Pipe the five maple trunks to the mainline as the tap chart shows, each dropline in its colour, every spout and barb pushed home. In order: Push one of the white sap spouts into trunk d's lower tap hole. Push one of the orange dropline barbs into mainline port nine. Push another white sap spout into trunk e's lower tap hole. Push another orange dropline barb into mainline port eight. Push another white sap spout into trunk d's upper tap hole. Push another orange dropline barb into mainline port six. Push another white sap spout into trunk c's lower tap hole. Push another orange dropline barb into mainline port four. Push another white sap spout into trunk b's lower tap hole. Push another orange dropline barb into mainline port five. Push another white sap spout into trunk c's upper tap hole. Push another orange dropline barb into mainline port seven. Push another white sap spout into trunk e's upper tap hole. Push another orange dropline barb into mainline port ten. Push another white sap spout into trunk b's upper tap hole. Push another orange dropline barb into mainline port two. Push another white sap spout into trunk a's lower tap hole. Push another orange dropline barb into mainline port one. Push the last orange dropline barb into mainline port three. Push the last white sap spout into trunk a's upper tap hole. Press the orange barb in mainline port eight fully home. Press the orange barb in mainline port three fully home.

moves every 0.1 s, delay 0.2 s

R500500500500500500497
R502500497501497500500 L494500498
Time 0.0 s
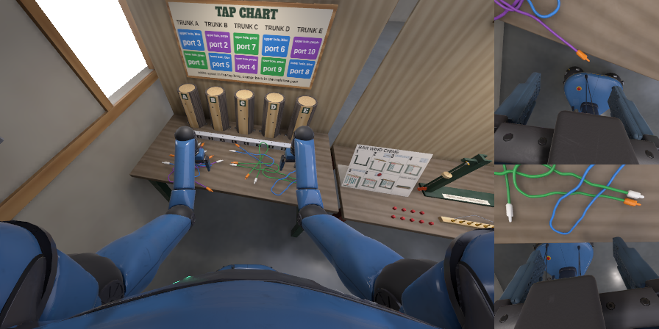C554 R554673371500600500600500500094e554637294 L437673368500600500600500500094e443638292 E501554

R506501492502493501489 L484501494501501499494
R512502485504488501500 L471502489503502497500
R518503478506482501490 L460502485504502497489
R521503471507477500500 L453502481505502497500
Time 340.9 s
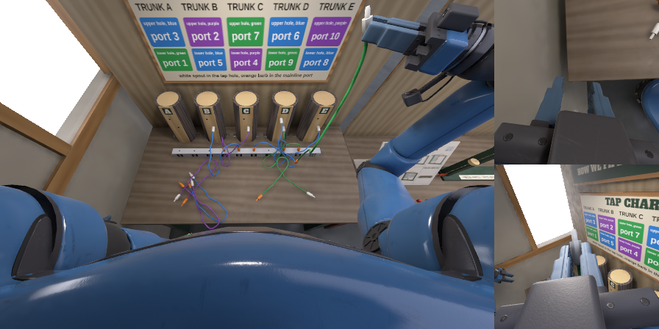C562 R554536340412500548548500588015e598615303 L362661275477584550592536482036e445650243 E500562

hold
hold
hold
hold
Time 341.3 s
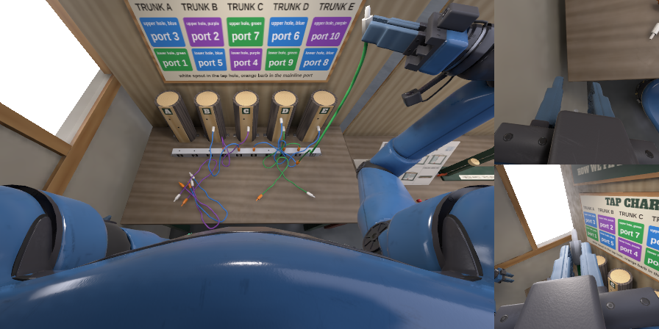C562 R554536340412500548548500588015e598615303 L362661275477584550592536482036e445650243 E500562

hold
hold
hold
hold
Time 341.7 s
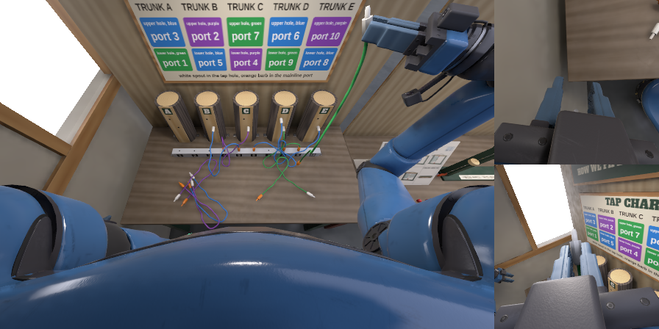C562 R554536340412500548548500588015e598615303 L362661275477584550592536482036e445650243 E500562

hold
hold
hold
hold
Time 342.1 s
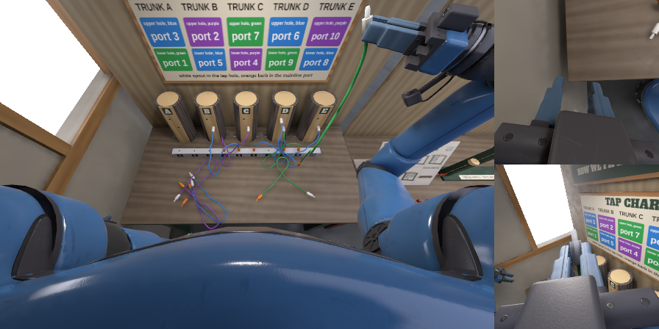C562 R554536340412500548548500588015e598615303 L362661275477584550592536482036e445650243 E500562

hold
hold
hold
hold
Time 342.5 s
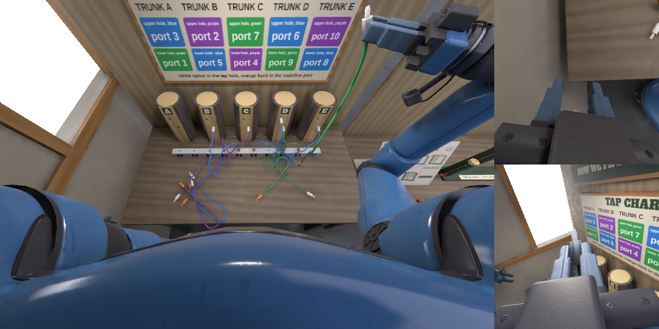C562 R554536340412500548548500588015e598615303 L362661275477584550592536482036e445650243 E500562

hold
hold
hold
hold
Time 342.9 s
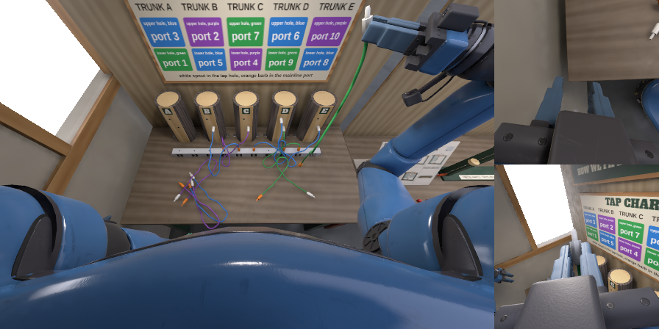C562 R554536340412500548548500588015e598615303 L362661275477584550592536482036e445650243 E500562

hold
hold
hold
hold
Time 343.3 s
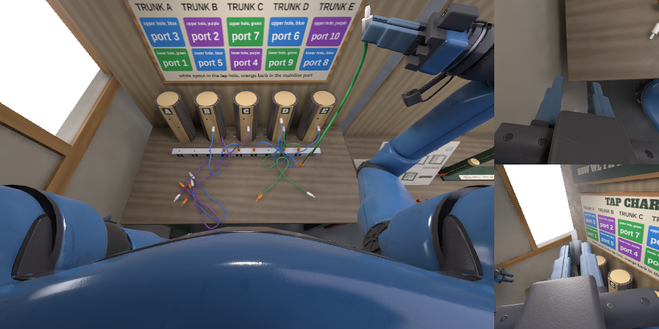C562 R554536340412500548548500588015e598615303 L362661275477584550592536482036e445650243 E500562

hold
hold
hold
hold
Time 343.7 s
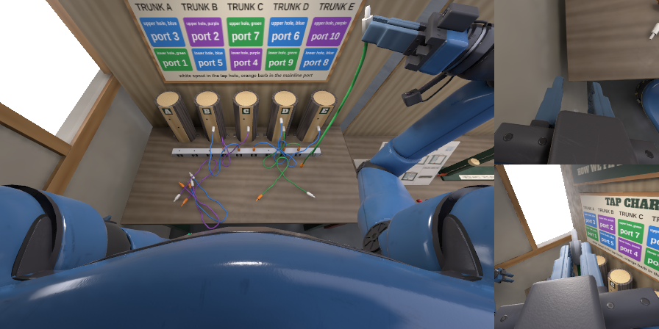C562 R554536340412500548548500588015e598615303 L362661275477584550592536482036e445650243 E500562

hold
hold
hold
hold
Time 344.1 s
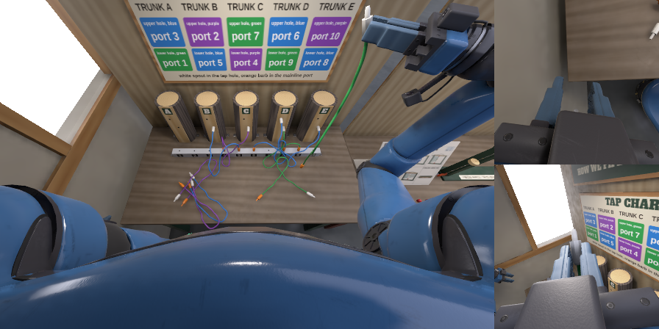C562 R554536340412500548548500588015e598615303 L362661275477584550592536482036e445650243 E500562

hold
hold
R501510496499500498500
R503523492497500495500
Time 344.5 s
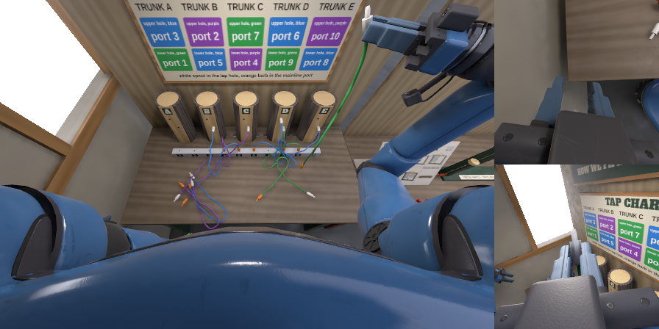C562 R554536340412500548548500588015e598615303 L362661275477584550592536482036e445650243 E500562

R506537488495500492500
R506548486493500490500
R501555491491501489500
R493556499489503490500
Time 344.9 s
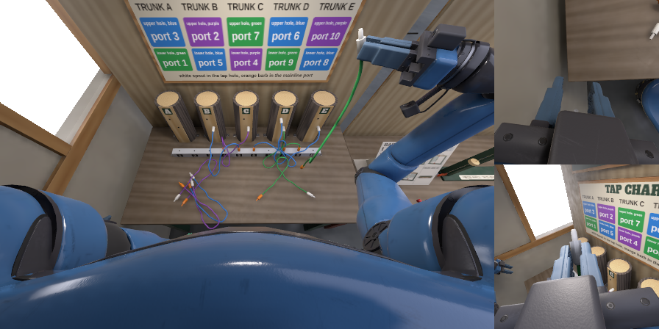C562 R555546337413508548549500587015e598620298 L362661275477584550592536482036e445650243 E500562

R483549511487505494500
R475541521487508498500
R471535527488509501500
R469531530488510502500
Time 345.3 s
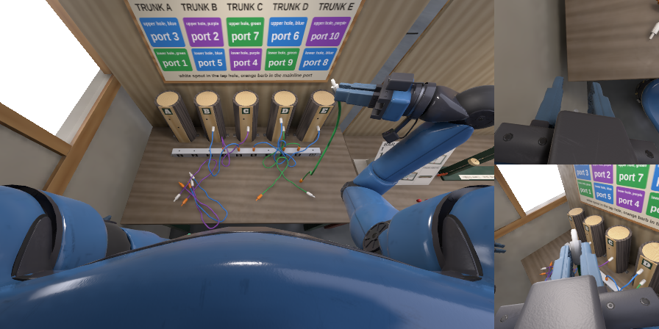C562 R552569337417526549553507585015e588631291 L362661275477584550592536482036e445650244 E500562

R470529531489511503500
R470528530490512503500
R471530530489512503500
R471531530489512502500
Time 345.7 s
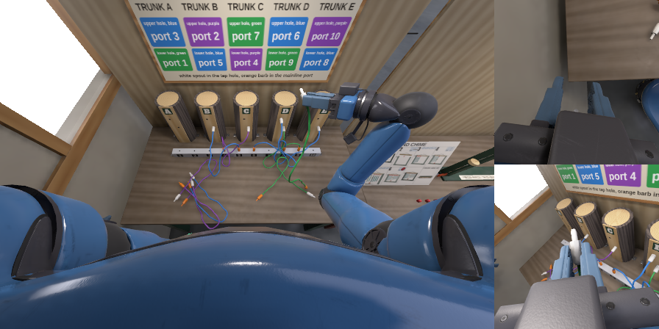C562 R539584349424534555564523573015e572638288 L362661275477584550592536482036e446650243 E500562

R471532529489512499500
R472534528488513497500
R473537528488513494500
R474539526487513491500
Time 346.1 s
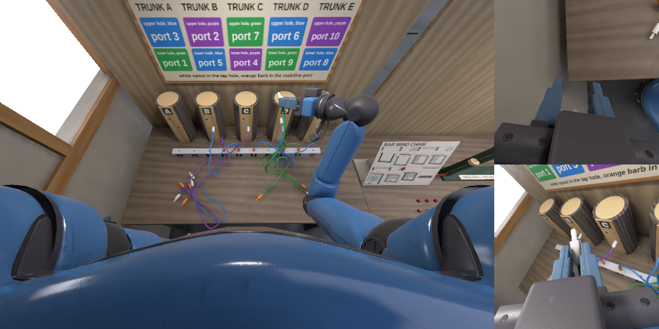C562 R526598362434543561575535556015e559641285 L362661275477584550592536482036e445650244 E500562

R476540524486514487500
R478541522486514484500
R481540519487514482500
R483539518487513481500
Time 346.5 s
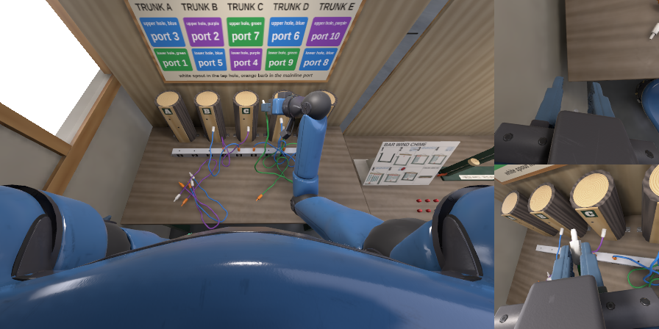C562 R514616373453564562589533533015e548640287 L362661275477584550592536482036e445650243 E500562

R485539518489512483500
R488538518491510485500
R492534518494507489500
R495530518497504494500
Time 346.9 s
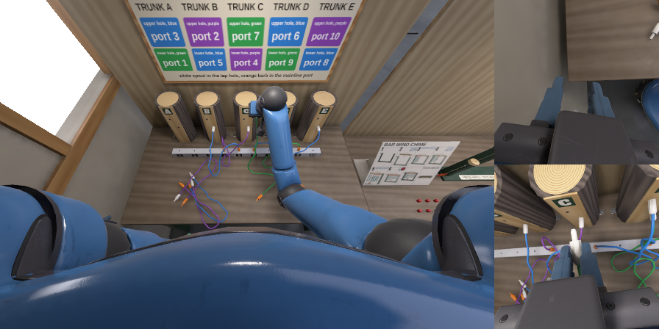C562 R506634381485583553599511510015e537636292 L362661275477584550592536482036e446650243 E500562

R498529517499502498500
R500527517
R500522515
R500515511
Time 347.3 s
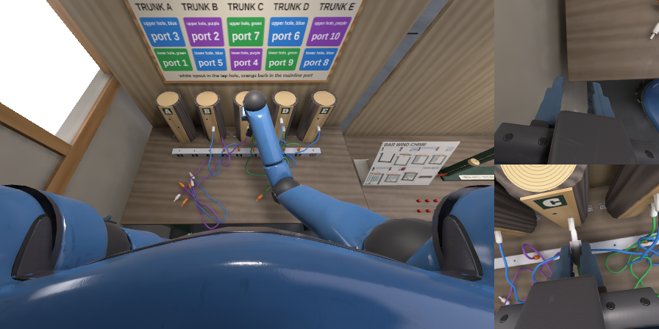C562 R503649388499588548600500503015e533633294 L362661275477584550592536482036e446650243 E500562

R500507506
R500502502
hold
hold
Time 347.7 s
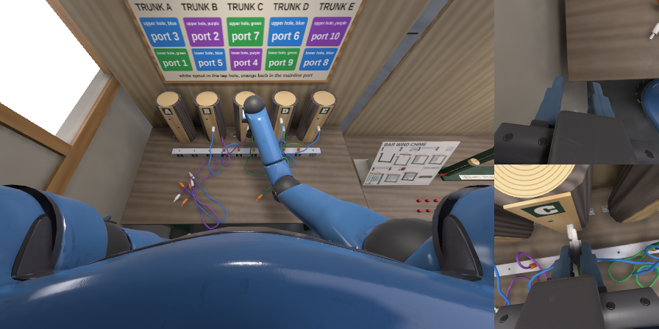C562 R503657393498587549600500503015e533633295 L362661275477584550592536482036e445650243 E500562

hold
R494506501
R487513502
R481518503501501499500
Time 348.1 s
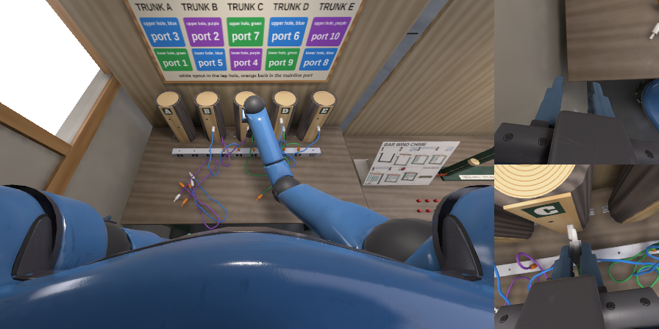C562 R503657393498587549600501503015e533633295 L362661275477584550592536482036e445650244 E500562

R479520504
R484515506
R491508509
R496503510
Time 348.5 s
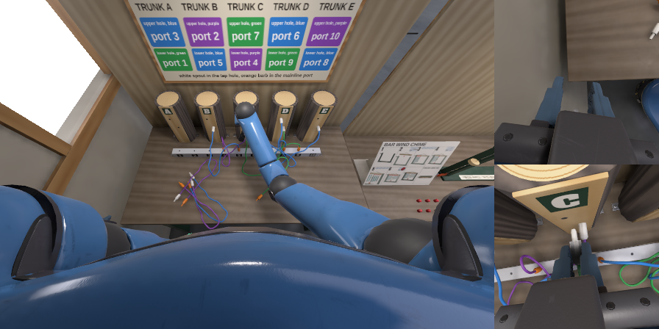C562 R495665395500587550600499502015e530632295 L362661275477584550592536482036e445650243 E500562

R499500510
R501499510
R501500508
R500499505
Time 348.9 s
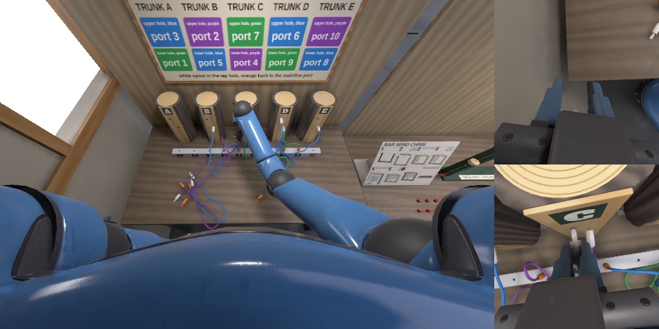C562 R493667399499587550600500502015e528629299 L362661275477584550592536482036e445650243 E500562

hold
hold
hold
R501500505
R501500508
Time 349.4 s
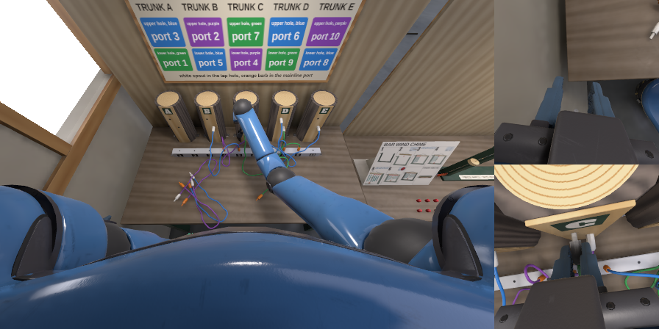C562 R493667401499587549600500502015e528627301 L362661275477584550592536482036e445650244 E500562

R501500510
R501500510
R501501512
R501501513
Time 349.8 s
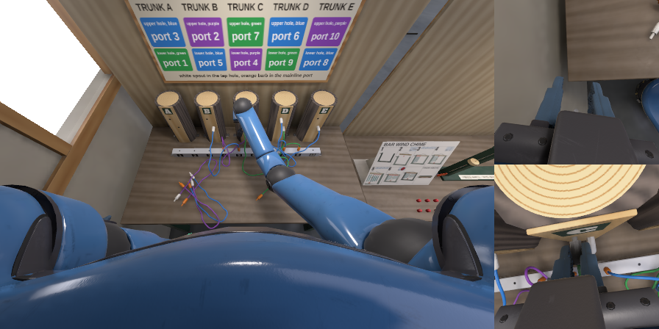C562 R493667403499587549600500502015e528626303 L362661276477584550592536482036e445650244 E500562

R501501511
R501501510
hold
hold
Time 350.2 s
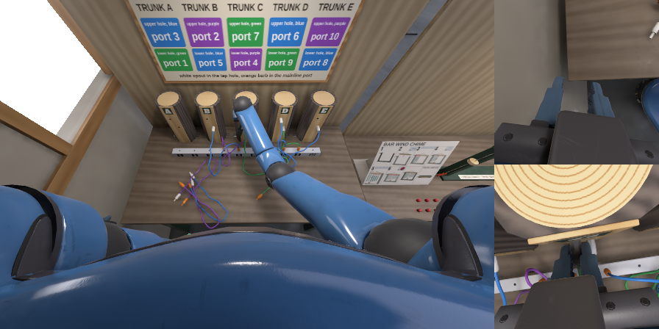C562 R493667405499588548600500502015e527624305 L362661276477584550592536482036e445651245 E500562

R501501507
R501500504
R501500502
R501499500
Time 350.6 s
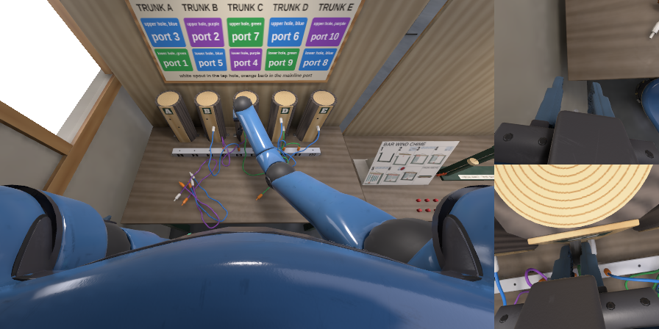C562 R493667405499587548600500502015e527624305 L362661276477584550592536482036e445651245 E500562

R501499500
hold
hold
R501499499500500500515
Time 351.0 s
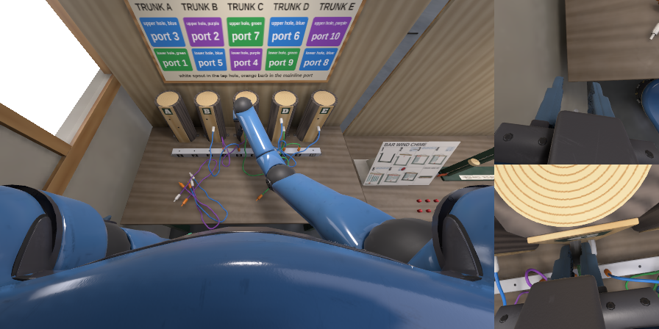C562 R493667403499587549600500502015e528625302 L362661275477584550592536482036e445650243 E500562

hold
hold
hold
hold
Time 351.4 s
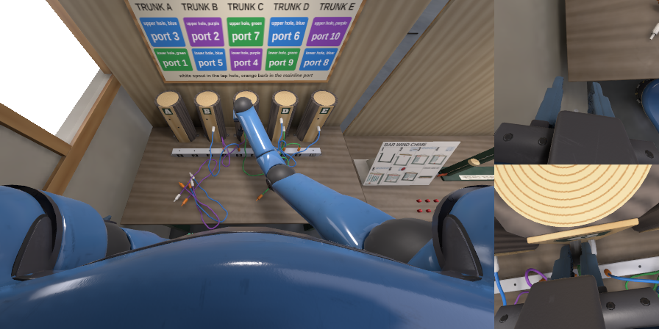C562 R493667403499587549600500502015e528625302 L362661275477584550592536482036e445650243 E500562

R500500499
R500495497500500500504
R500487493
R499481485
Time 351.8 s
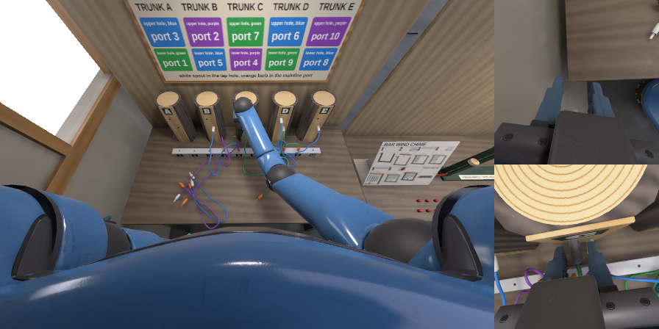C562 R493667403499587549600500502030e528625302 L362661275477584550592536482036e445650244 E500562

R499479476
R501483465500501500500
R504490454499503500500
R512500452497509501503
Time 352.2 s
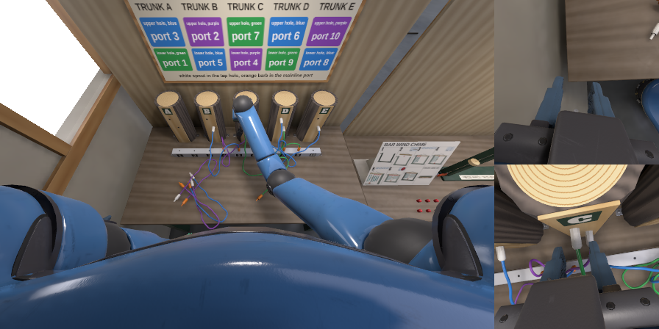C562 R494659396499587549600500502034e528629298 L362661275477584550592536482036e445650243 E500562

R524510459495517503500
R533517469493523504500
R536521477493525504500
R536521482493526503500
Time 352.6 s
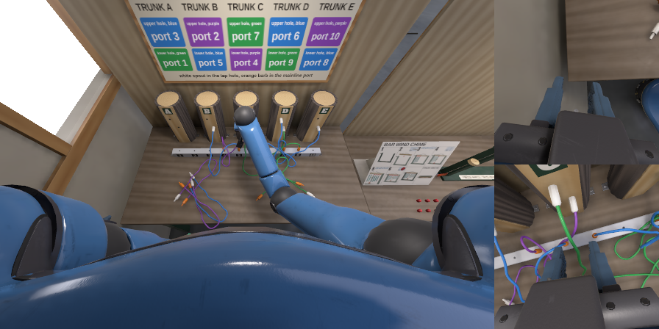C562 R499659378504589546599502488034e532638286 L362661275477584550592536482036e445650244 E500562

R536520483494527502500
R535519482495527501500
R534518481496527500500
R534517480496526499500
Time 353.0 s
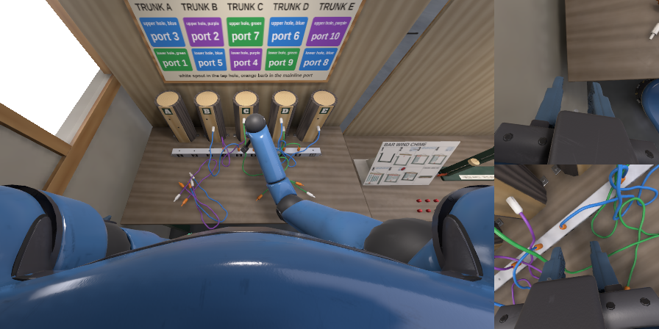C562 R515667369515593533587504451037e538641281 L362661275477584550592536482036e445650243 E500562

R534518480497526499500
R534518480498527498500
R534517479498527497500
R533516479498526497500
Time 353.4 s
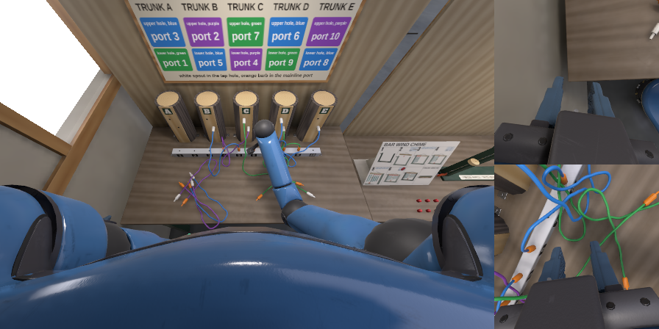C562 R531676361526595520560500420037e542644277 L362661275477584550592536482036e445650244 E500562

R532515479499526496500
R531515478500526495500
R531515477501525494500
R531516477502525493500
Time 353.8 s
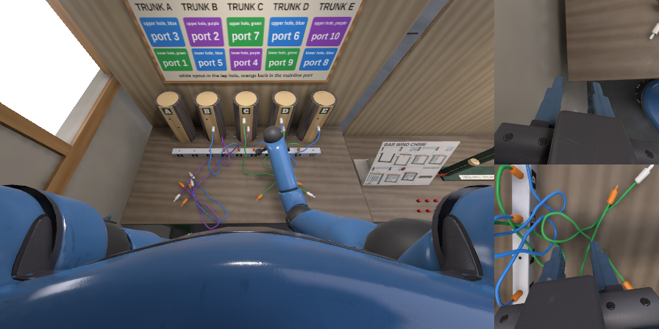C562 R545683351535593505523496403037e546646273 L362661275477584550592536482036e445650243 E500562

R531518478502525492500
R528524480501521493500
R522530485500514495500
R516529489500509497500
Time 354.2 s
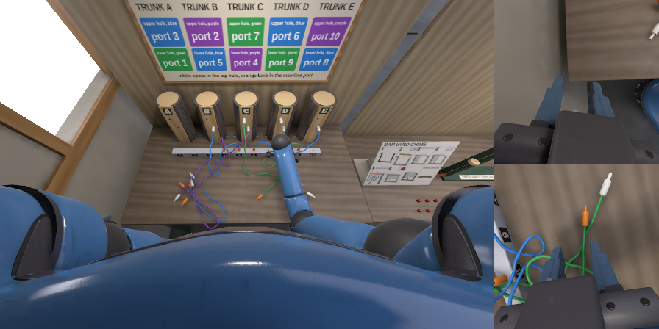C562 R559690342544589492484499401037e549647269 L362661275477584550592536482036e445650244 E500562

R509521494500505498500
R505512497
R502505499
R500501500
